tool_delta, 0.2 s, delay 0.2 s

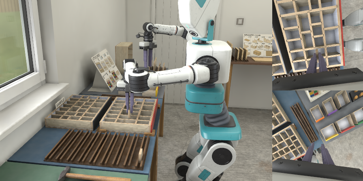R 82 427 1832, 0 100 0, 71 0 70, 30. L -34 578 1384, 0 100 0, 99 0 -16, 9. Base. Camera 666, 0 32 95, 100 0 0

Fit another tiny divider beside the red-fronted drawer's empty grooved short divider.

R500500500 L500500512500500500491
